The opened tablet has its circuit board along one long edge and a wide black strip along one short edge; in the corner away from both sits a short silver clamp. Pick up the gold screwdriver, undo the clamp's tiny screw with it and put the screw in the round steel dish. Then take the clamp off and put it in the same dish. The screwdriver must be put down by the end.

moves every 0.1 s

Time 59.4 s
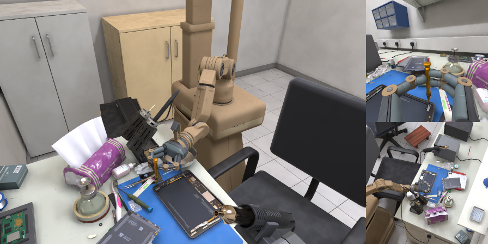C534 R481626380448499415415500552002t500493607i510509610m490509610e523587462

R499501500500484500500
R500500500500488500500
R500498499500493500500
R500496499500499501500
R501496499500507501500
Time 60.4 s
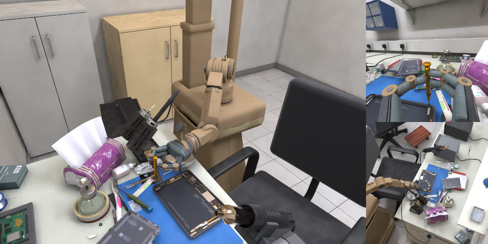C534 R480624380428498431431500572002t500493607i510509610m490509610e530591459

R502502499500526499500
R502502499500520499500
R502502500500511500500
R501502501500504500500
R500500500
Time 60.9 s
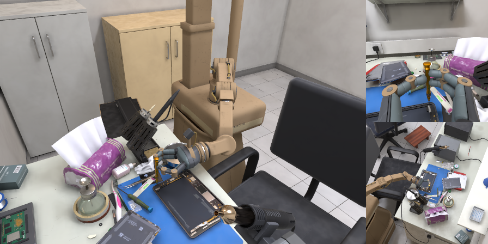C534 R481625380410499456456500590002t500493607i510509610m490509610e537608455

hold
hold
R500501500
R500502500
R500502499t500516482i500489495m500488494
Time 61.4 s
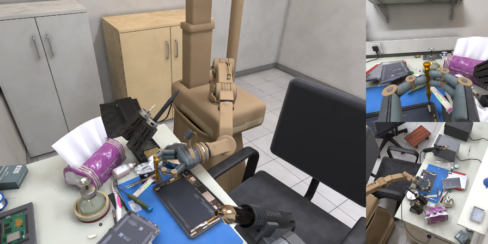C534 R481626380410499456456500590002t500493607i510509610m490509610e537609455

R500502499500499500500
R500501500500495500500
R499500501500490500500
R498500501500486500500
R499500501500483500500
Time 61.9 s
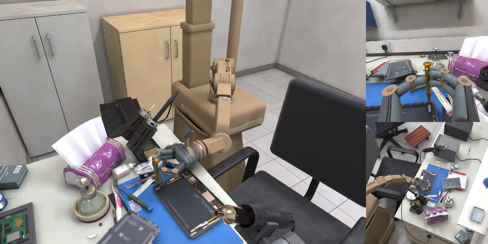C534 R481626380417498444444500583002t500493607i510509610m490509610e534598456

R499500501501482500500
R499501501501481500500
R499501501500481500500
R499500500500481500500
R499500500500481500500
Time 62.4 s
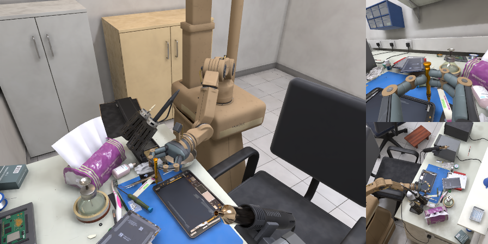C534 R481626380442498419419500558002t500493607i510509610m490509610e525588461

R499501500500482500500
R500501500501484500500
R500500500501487500500
R500498500500493500500
R500496499500499500500
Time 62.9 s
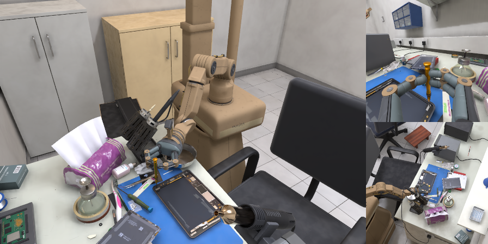C534 R481626381464499407407500536002t500493607i510509610m490509610e518587465

R501496499500507500500
R501497499500516500500
R501498498500524501500
R502499497500528501500
R502501498500531500500
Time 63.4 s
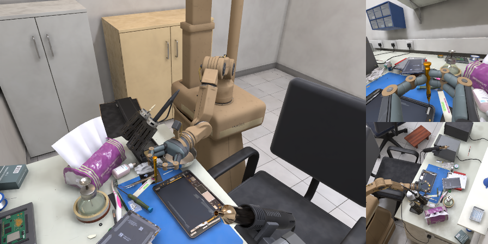C534 R481624380436498423423500564002t500493607i510509610m490509610e527588461

R502501499500531500500
R503502499500525500500
R502502499500519500500
R501502500500512499500
R501502500
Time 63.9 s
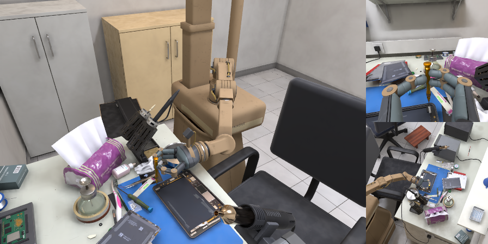C534 R481625380410499455455500590002t500493607i510509610m490509610e536607455

hold
R500500500
hold
hold
R500501499
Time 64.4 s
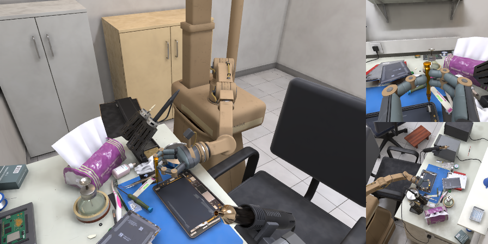C534 R481625380410499456456500590002t500493607i510509610m490509610e537608455

R500502499
R500502500
R500502500500499501500
R499501500500495501500
R499500500500491500500
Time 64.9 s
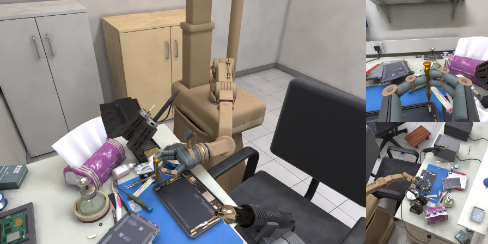C534 R481626380411498454454500589002t500493607i510509610m490509610e536606455

R499500501500486500500
R499500501500483500500
R499500501500482499500
R499501501501481499500
R499501501501481500500
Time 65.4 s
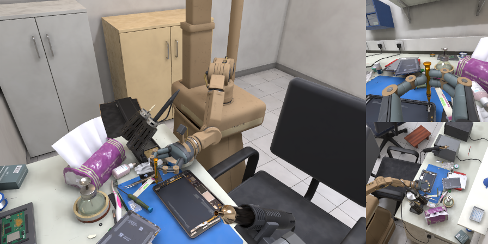C534 R481626380431499428428500569002t500493607i510509610m490509610e529591459

R499500500500481500500
R499500500500481500500
R499500500500481500500
R499500500500484500500
R500500500500488500500
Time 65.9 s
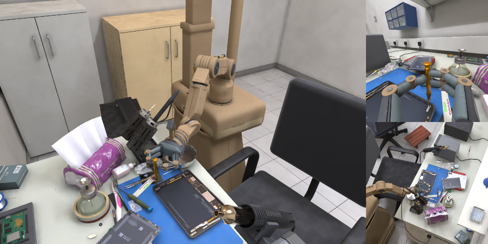C534 R481626380457499410410500543002t500493607i510509610m490509610e519587464

R501498500500493500500
R500496500500499501500
R500496499500507501500
R501498498500515500500
R502499498500523500500
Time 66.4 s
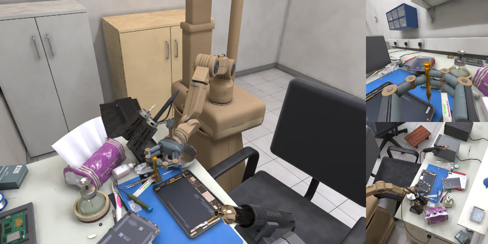C534 R481624380454498411411500546002t500493607i510509610m490509610e521586464

R502499498500529500500
R502500498500531500500
R502501498500530500500
R502501499500526500500
R502502500500520500500
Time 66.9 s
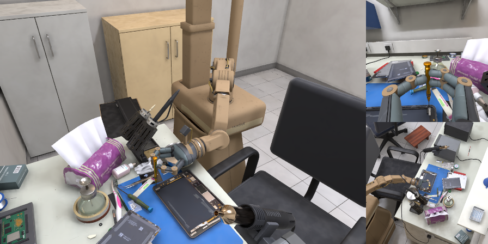C534 R480624380415498447447500585002t500493607i510509610m490509610e535599456

R502503500501511499500
R501502500501504499500
hold
R500500500499500501500
hold
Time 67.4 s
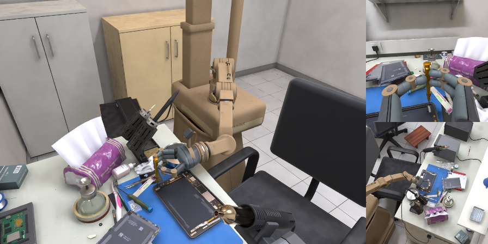C534 R481625380410499456456500590002t500493607i510509610m490509610e537608455

R500500500500500500500
hold
hold
R500501499
hold
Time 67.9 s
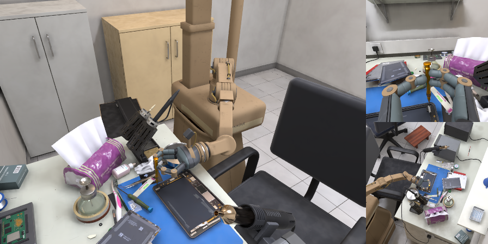C534 R481625380410499456456500590002t500493607i510509610m490509610e537609455

R500502499
R500503500
R499502500500496500500
R499500500500491500500
R499500501500487500500
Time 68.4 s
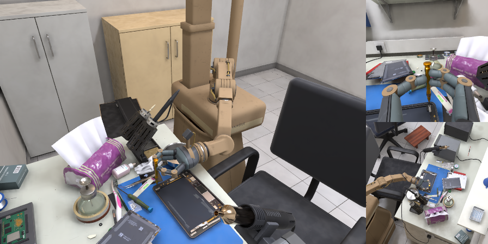C534 R481626380412498452452500588002t500493607i510509610m490509610e535603456

R499500501500483500500
R499500501500482500500
R499501501501481500500
R499501500501481500500
R499500500500481500500
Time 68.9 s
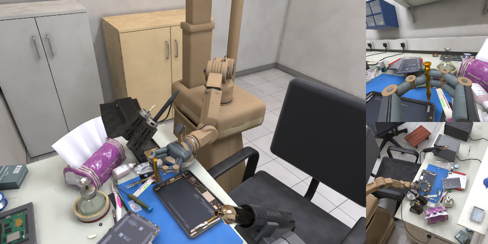C534 R481626380435498424424500565002t500493607i510509610m490509610e528590460

R499500500500481500500
R499500501500481500500
R500501501500484500500
R500501500500487500500
R500501499501492500500
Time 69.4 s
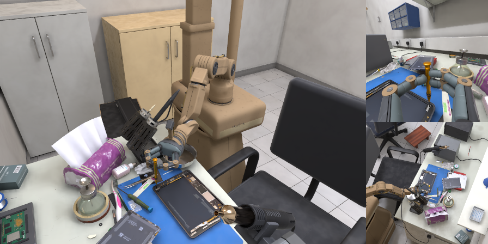C534 R481626380462498408408500538002t500493607i510509610m490509610e518587465

hold
R500501499500499500500
hold
hold
R501498499
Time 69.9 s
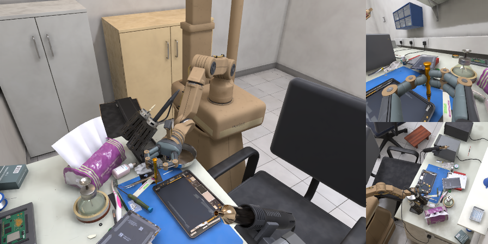C534 R481626380465499406406500535002t500493607i510509610m490509610e517587465

R501496499500502500500
R501496499500508500500
R501498499500516501500
R501498498500523501500
R501499498500528500500
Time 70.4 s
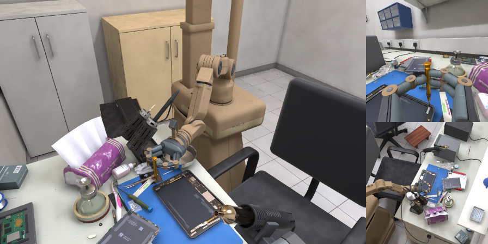C534 R480624380445498416416500555002t500493607i510509610m490509610e524587462

R502500498500531500500
R503501498500531500500
R503502499500525500500
R502502499500519500500
R501502500500512499500
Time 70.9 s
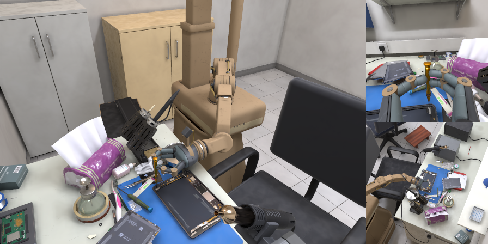C534 R481624380412498452452500588002t500493607i510509610m490509610e536604456

hold
R500500500
hold
hold
R500501500
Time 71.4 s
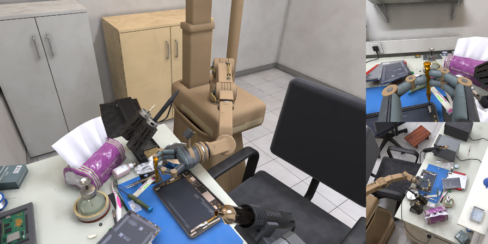C534 R481625380410499456456500590002t500493607i510509610m490509610e537608455

R500502500
R500503500
hold
R499501500500496501500
R499501500500490501500
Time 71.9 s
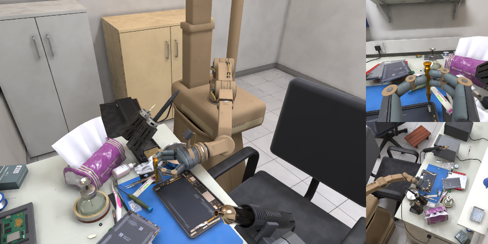C534 R481626380413498452452500588002t500493607i510510610m490509610e536606455

R499500500500485500500
R499500501501483499500
R499501501501482499500
R499501501500481500500
R499501501500481500500
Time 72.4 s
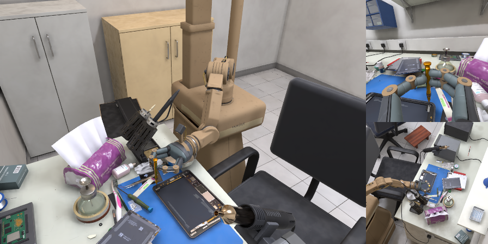C534 R481626380433498425425500567002t500493607i510510610m490509610e529591459

R499501500500481500500
R499501500500481500500
R499501500501482500500
R499501500501484500500
R499500500500487500500
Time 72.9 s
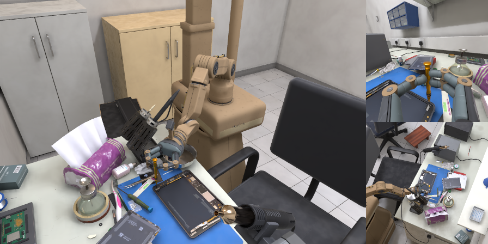C534 R481626380461499408408500539002t500493607i510509610m490509610e519587464

R500498499
R500496499
R501496499500507501500
R501497498500516501500
R502498498500523500500
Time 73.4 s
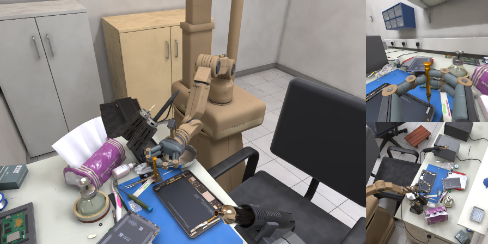C534 R480624380450499414414500550002t500493607i510509610m490509610e521586464

R502500498500528500500
R502500498500531501500
R502500498500531500500
R502502499500525499500
R502502499500519500500
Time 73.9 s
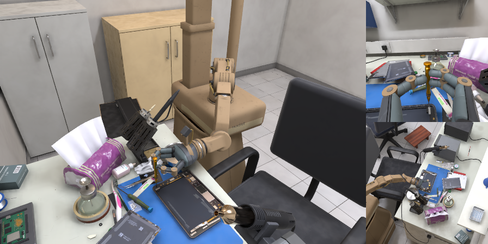C534 R480625380414499449449500586002t500493607i510510610m490509610e534599456

R501502500500512500500
hold
R500500500
hold
hold
R500501500
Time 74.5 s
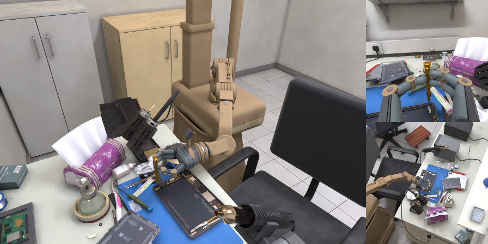C534 R481625380410499456456500590002t500493607i510510610m490509610e536608455

R500502500
R500503500
hold
R500501500500496500500
R500501500500490500500
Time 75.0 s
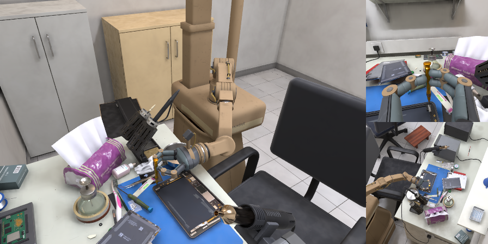C534 R481626380411499455455500589002t500493607i510510610m490509610e536606455

R499500500500486500500
R499500501500483500500
R499501501500481500500
R499501501501481500500
R499501501501481500500
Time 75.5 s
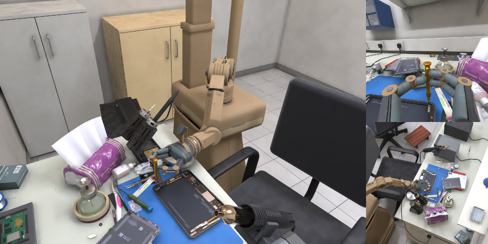C534 R481626380428498430430500572002t500493607i510510610m490509611e529591459

R499501500500481500500
R499501500500481499500
R499501500500482500500
R499501500500484500500
R499500500501488500500
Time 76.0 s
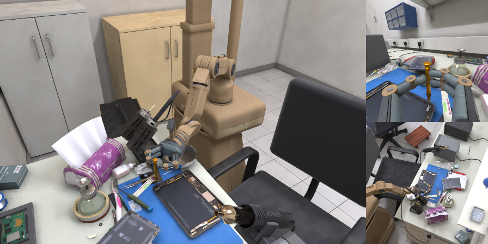C534 R481626380456498410410500544002t500493607i510509610m490509610e519587464

R500498499501493500500
R500496499500499501500
R501496499499507501500
R501497498500515500500
R501498498500523500500i500488493
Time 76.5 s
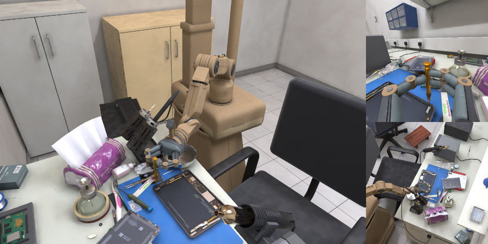C534 R481625380457499410410500543002t500493607i510509610m490509610e521586464

R502500498500529501500
R502500498500531501500
R502500498500530500500
R502502499500525499500
R502503499500519499500
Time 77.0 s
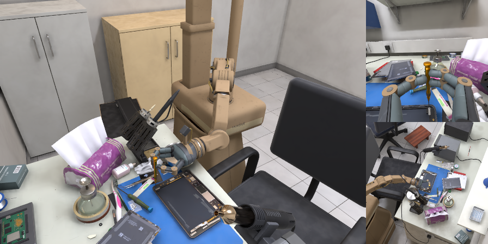C534 R480624380415498447447500585002t500493607i510509610m490509610e534599456

R502502500500512500500
R501501501500505500500
R500500500
hold
hold
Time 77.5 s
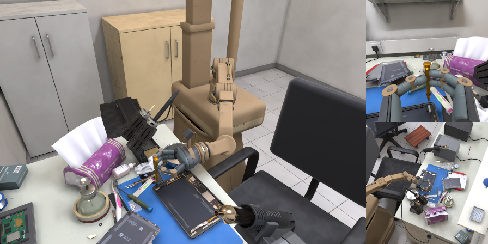C534 R481625380410499456456500590002t500493607i510509610m490509610e537609455

R500501500
R500502500
R499502500
R499502500500499500500
R500502500500495500500
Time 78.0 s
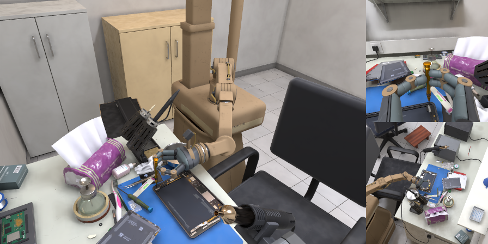C534 R481626380410499456456500590002t500493607i510509610m490509610e536609455

R499501500500491500500
R498501500500486500500
R499501500500482500500
R499501501501481500500
R499501501501481500500
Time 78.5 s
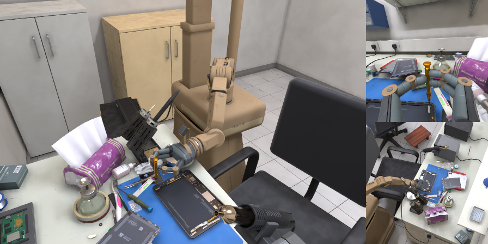C534 R481626380426498433433500574002t500493607i510509610m490509610e531593458

R499502501500482500500
R498501500500482500500
R498501500500481500500
R499502500500481500500
R499502500501484500500
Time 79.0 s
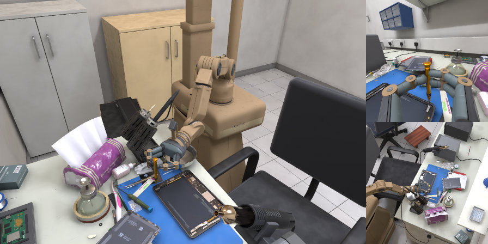C534 R481626380454498411411500546002t500493607i510509610m490509610e521587463

R499501500501488500500
R499499499500493500500
R499497498500499500500
R500496498500508500500
R501497499499516500500
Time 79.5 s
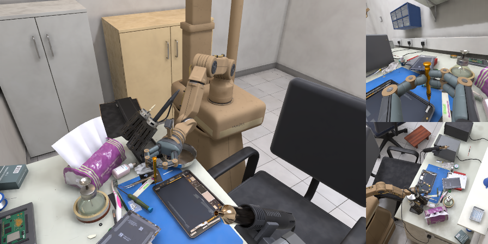C534 R481625380460499409409500540002t500493607i510509610m490509610e519586465

R501498498499523501500
R501499498500528501500i500489495
R502500498500531500500
R502500498500531500500
R503501499500525500500
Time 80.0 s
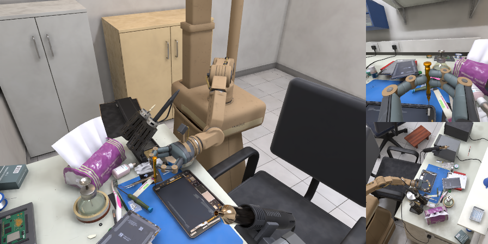C534 R480624380420498440440500580002t500493607i510510610m490509610e533595457

R502502499500519499500
R501502500500512499500
R501502500
hold
hold
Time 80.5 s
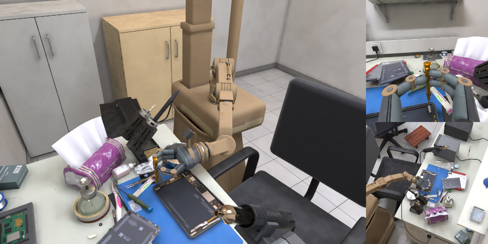C534 R481625380410499456456500590002t500493607i510510610m490509610e536609455

R500501500
hold
R500502500
R500502500
R500501500500495500500
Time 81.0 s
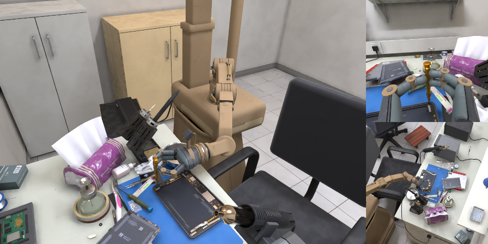C534 R481626380410499456456500590002t500493607i510510610m490509610e536609455

R500501500500490500500
R499500501500486500500
R499500501501483500500
R499500501501481500500
R499501501500481500500
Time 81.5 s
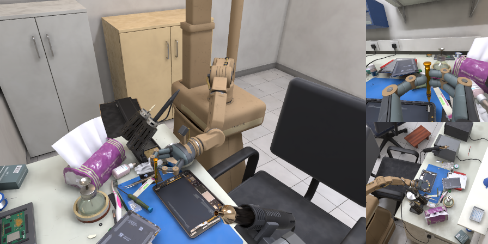C534 R481626380426498433433500574002t500493607i510509610m490509610e531593458

R499501501500481500500
R499500501500481500500
R499500500500481500500
R499500500501482500500
R499501500501484500500
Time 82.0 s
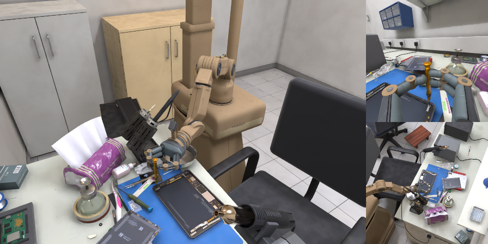C534 R481626380454499411411500546002t500493607i510509610m490509610e521587463

R500501500500488500500
R500501500500493500500
hold
hold
R500498499
